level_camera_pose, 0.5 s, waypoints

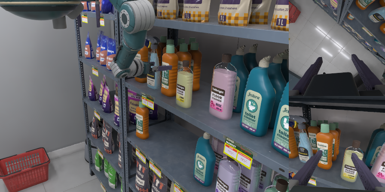R 65 252 986, 66 15 74, 75 0 -66, 80. L -253 101 1158, 0 100 0, 98 0 -21, 80. Camera 1647, 0 36 93, 100 0 0
R516563497566515574575500434080 L437525540500600500598500479080

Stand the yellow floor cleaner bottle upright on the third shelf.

R521561482578511561562500421080
